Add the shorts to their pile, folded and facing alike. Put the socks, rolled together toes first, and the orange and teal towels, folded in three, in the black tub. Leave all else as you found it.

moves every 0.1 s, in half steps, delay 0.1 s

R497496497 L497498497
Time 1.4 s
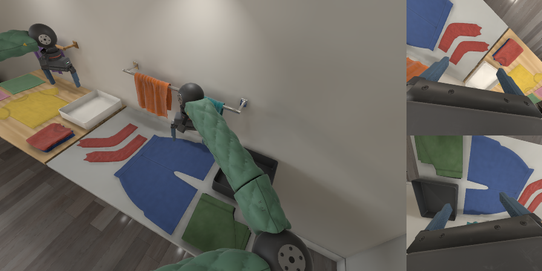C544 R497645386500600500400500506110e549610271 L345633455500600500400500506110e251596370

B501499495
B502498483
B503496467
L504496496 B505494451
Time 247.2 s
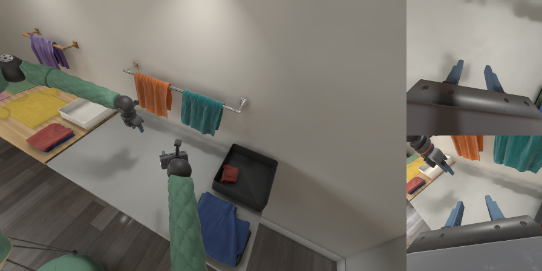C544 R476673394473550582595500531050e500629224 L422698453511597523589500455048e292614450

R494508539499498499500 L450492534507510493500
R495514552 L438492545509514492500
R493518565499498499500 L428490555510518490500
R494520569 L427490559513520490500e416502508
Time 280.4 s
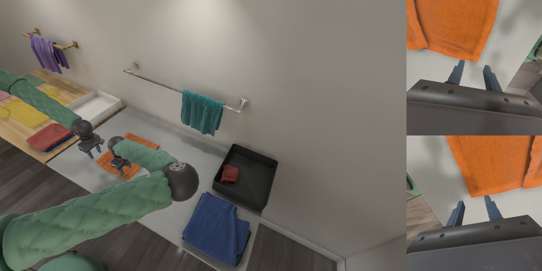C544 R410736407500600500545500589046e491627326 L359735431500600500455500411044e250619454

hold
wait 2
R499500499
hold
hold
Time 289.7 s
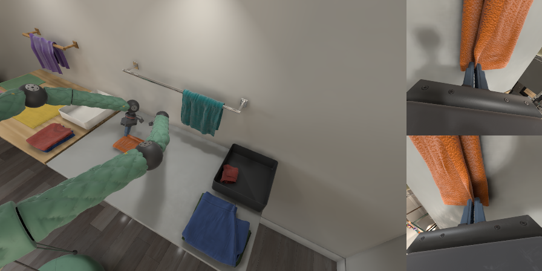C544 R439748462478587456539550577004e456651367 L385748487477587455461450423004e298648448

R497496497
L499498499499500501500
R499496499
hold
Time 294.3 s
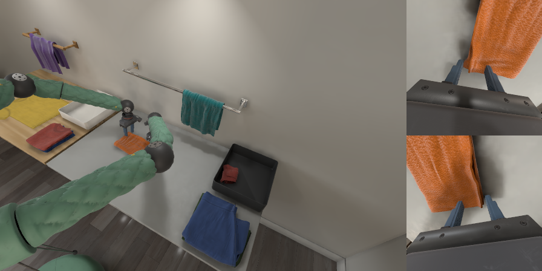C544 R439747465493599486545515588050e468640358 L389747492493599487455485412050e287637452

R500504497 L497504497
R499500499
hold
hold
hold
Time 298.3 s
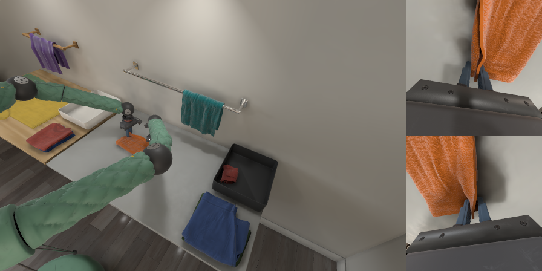C544 R438751464493599486545516588014e467644358 L389751491493599486455484412015e288640451

R499504499500500500493 L497504500503498500493
R499504499501500499493 L497504500503500500493
R500504497501500499493 L497504500500502500493
R500504497501500499494 L497504500500500500500
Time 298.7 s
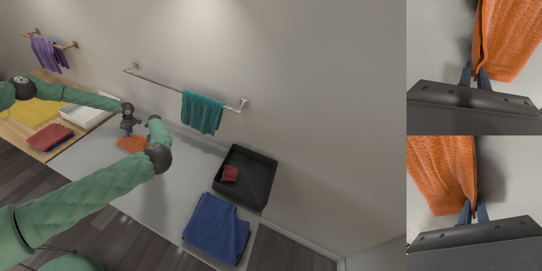C544 R438751464493599486545516588013e467644358 L389751491493599486455485412014e288640451

R499504499500500500494
R499504499500500500494
hold
hold
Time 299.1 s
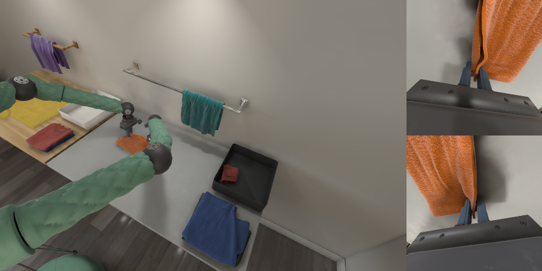C544 R438751464493599485545516588012e467644359 L389751491493599486456484412014e288640451

R499496496503500500500 L496496499
R499488496504500499500 L496488496503500497500
R497478494504500499500 L494478494
R495466491504500499500 L492468491504500499500
R493456487506500497500 L492458489504500499500
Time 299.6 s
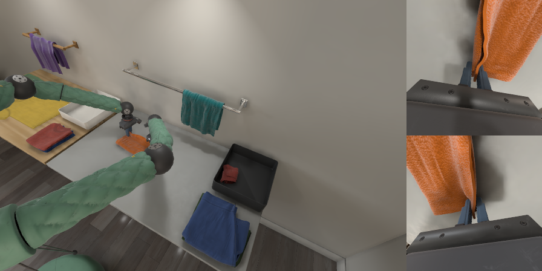C544 R438750464493599487545515588012e468642357 L389750491494599487455485412013e286638452

R493450484506500497500 L490450484506500497500
R490450481504500496500 L489450480
R488456479503500497500 L488456479503502497500
R489460477 L488460476
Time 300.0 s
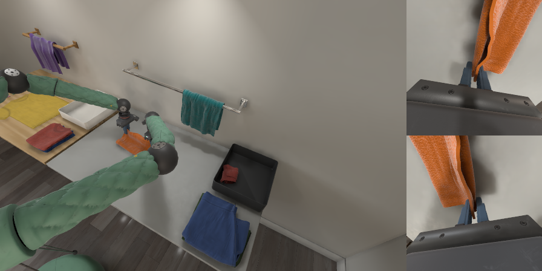C544 R437742462495599491545511589011e473636353 L387742488495599490455489411012e281631453

R488462473503500500500 L485460473501500499500
R484462471504500499500 L484460469503500500500
R484458469 L481460469504500499500
R482460467501500499500 L482460467e489478500
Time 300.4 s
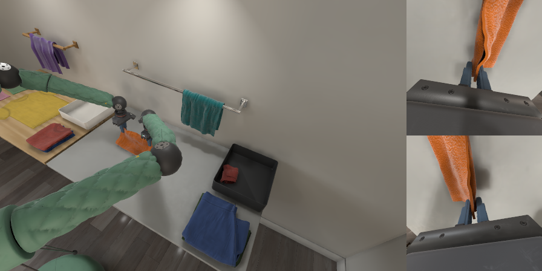C544 R435733457496600493545508589011e477630348 L385733483496600492455491411012e274625454

R484460469503500497500 L484460469501500499500e492482500
R485460470 L484460471504500499500
R485460473503500500500e504482493 L485460473
R488458476503500500500 L488460476501500499500
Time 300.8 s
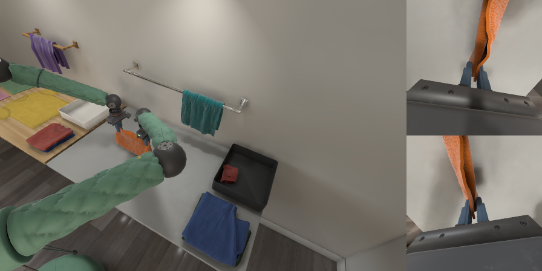C544 R431725450498600495545505589011e481625343 L381725476498600495455494411012e268618454

R491456479501500499500 L488456479501500499500
R489454480501500499500 L488456479
R489454480501502499500 L488454479503500500500
R491456479501502499500 L489454480
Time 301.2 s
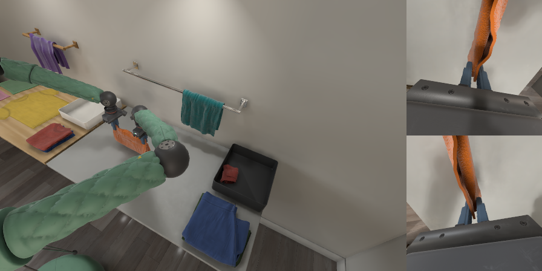C544 R429717446498600497545504589011e483619340 L379717472499600496455496411012e264613453

R489454480501500499500 L489454480501500499500e499484499
R490454481 L490454481e497480497
R492452483501500499500 L489452483501500499500
R492452483 L490452481
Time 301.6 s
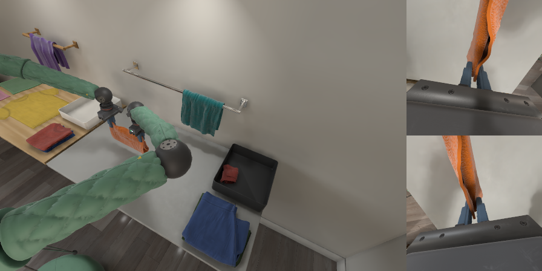C544 R427708442499600498545502589011e485614336 L377708468499600498455498411012e260606453

R492450483501500499500 L490450484503500500500
R490450484501500499500 L490450484
R492450486504500499500 L492450486501500499500
R493454487e497482500 L493454487501500499500
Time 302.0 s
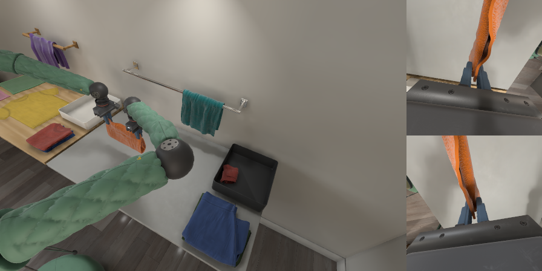C544 R426698439500600499545501589011e486609332 L376698465500600499455499411012e256601451

R495460489 L495460489
R496468493 L495468491
R497478494 L494480494
L497488497
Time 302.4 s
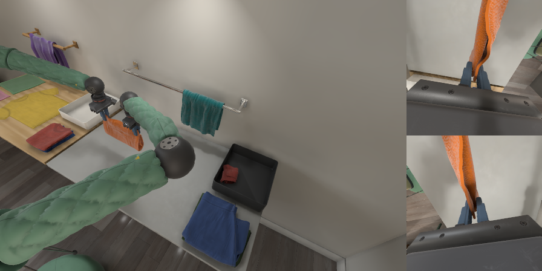C544 R425690437500600501545499589011e487604330 L375690463500600500455500411012e253597451

hold
hold
hold
hold
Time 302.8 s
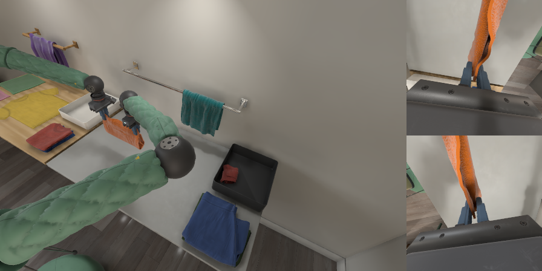C544 R425689437500600501545500589011e487604330 L374689463500600500455500411012e253596450

hold
R497496497
hold
hold
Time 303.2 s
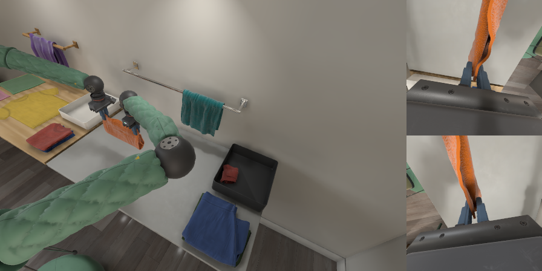C544 R425689437500600501545500589011e487604330 L374689463500600500455500411012e253596450

hold
hold
hold
hold
